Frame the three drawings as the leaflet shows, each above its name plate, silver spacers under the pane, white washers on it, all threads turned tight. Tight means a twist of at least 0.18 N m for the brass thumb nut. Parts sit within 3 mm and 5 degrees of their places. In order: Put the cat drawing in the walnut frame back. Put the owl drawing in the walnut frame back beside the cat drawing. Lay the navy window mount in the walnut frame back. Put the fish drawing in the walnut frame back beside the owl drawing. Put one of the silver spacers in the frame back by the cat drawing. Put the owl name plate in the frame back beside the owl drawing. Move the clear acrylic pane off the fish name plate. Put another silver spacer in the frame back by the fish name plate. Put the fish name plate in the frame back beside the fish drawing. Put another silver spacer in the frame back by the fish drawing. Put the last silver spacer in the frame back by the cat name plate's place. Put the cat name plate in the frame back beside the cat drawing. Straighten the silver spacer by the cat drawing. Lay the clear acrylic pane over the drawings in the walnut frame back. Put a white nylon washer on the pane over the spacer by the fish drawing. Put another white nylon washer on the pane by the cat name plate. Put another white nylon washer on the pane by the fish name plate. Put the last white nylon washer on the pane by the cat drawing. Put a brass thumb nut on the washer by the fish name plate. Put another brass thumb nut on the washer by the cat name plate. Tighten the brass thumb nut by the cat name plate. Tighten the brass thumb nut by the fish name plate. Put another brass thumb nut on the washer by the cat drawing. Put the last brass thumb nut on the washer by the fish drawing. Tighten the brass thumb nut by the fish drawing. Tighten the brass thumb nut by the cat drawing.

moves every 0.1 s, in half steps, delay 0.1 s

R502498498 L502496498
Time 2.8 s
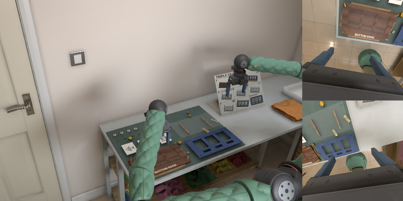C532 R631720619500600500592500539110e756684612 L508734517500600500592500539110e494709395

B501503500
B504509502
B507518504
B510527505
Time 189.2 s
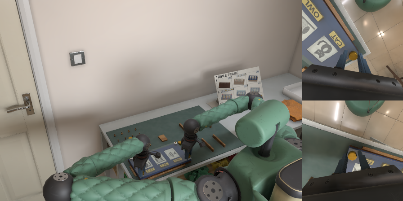C532 R556786551500600500455500411032e662730617 L489786517500600500475500403032e421699416

R502498500500382502500 L504496499500384500500e501500510
R502498498500382502500 L502498498500384500500
R502496498500384500500e498486502 L500496500500384500500e499500506
R502496498500382500500 L502498498500382500500
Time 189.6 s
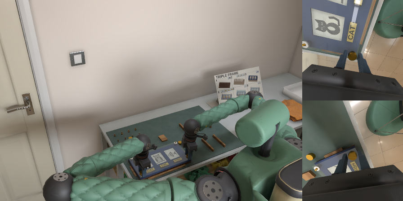C532 R556786551500600500536500407032e663728617 L490786517500600500555500416032e421699416

R502496500500382500500 L502496500500382500500e499500508
R502498500500384500500 L502498498500386500500
R502498500500384500500 L502496500500384500500e499498506
R502498498500382500500e494492499 L502498498500382500500
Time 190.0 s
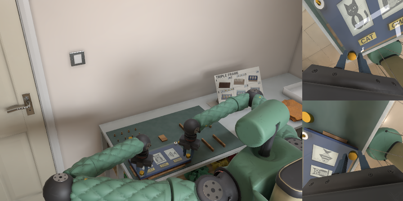C532 R556785551500600500593500464032e662725617 L490786517500600500599500484032e421699416

R502498498500382500500 L502496500500382500500
R502496498500382500500e500488502 L502496498500382500500
R502498498500384500500 L502498498500386500500
R502496500500382500500 L502496500500384500500e501500510
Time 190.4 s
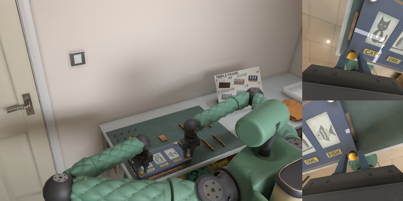C532 R556785551500600500589500546032e662722617 L490786517500600500578500563032e421700416

R502498500500384500500 L502498498500386500500
R502498500500382500500e498490502 L502496498500384500500e501500508
R502498498500382500500 L502496498500382500500
R502496498502384500500 L502496500500382500500e501500510
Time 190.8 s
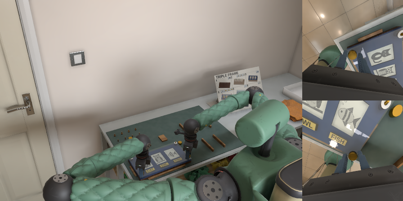C532 R556786551500600500525500597032e662720617 L490785517500600500507500600032e421700416

R502498498500394500500 L502498500500394500500
R502498500500432500500 L502498500500434500500
R502498500500476500500 L502498498500476500500
hold
